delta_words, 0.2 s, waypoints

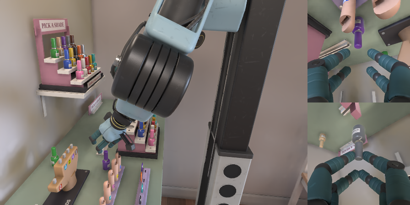R -154 286 963, -52 78 35, -66 -11 -74, 9, tips 19 -12 130, 19 13 131, -19 6 128, -19 -6 128. L -151 411 623, -46 81 36, -63 0 -78, 28, tips 19 22 131, 19 -22 131, -19 -22 131, -19 23 131. Base. Camera 511, 2 37 93, 100 -6 0

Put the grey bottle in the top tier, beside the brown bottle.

R right 20 up 21 near 73 ccw 2 close 9t500512495i501481491m500490495r500510495 L close 1t500499500i500500500m500501499r500500500 B500500500
